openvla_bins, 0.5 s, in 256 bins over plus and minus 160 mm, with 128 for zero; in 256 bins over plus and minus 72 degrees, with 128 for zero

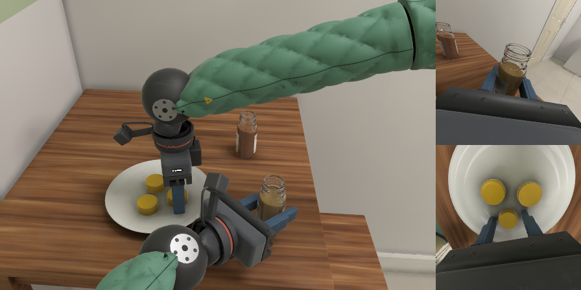R -75 94 714, -1 81 59, -17 -58 80, 55. L 97 98 620, 74 -23 63, 66 45 -61, 41. Camera 1266, 1 -81 -59

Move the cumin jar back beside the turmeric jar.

130 118 120 128 128 128 127 128 128 128 128 128 128 3
